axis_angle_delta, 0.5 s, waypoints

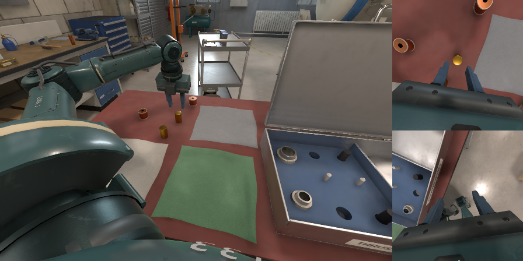R 358 -257 170, 17 -6 -98, -35 -94 -1, 68. L 437 484 93, 13 10 -99, 54 -84 -1, 39. Base. Head 43 40. Camera 91 58 415, 56 52 -64, 68 -73 0

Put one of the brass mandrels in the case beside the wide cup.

right position: 0.0 0.0 0.0
left position: 0.8 0.6 -5.2; rotation: 0.05 -0.84 -0.54 0.1
base: 0.0 0.0 0.0
head: -0.1 0.0
